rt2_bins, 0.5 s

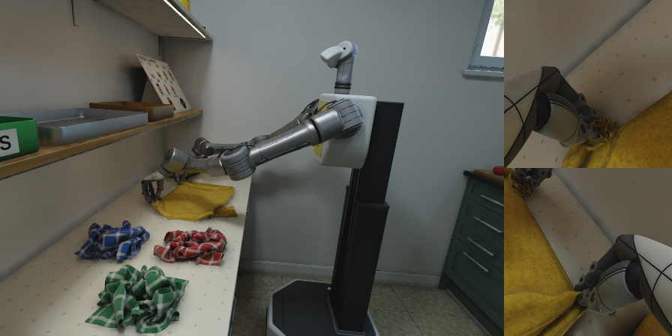R 798 -194 823, 10 2 -99, 87 49 10, 0, tips 17 42 135, 26 54 136, 5 52 136, -11 52 131. L 831 60 820, 2 0 -100, -99 10 -2, 0, tips 17 -41 135, 26 -54 136, 9 -56 136, -11 -52 132. Base. Camera 329 1206 1313, 6 -96 -26, -99 -8 7

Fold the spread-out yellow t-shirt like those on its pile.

0 124 128 145 128 124 128 254 128 128 128 128 128 128 128 128 128 128 128 128 125 141 162 130 104 123 255 128 128 128 128 128 128 128 128 128 128 128 128 128 128 128
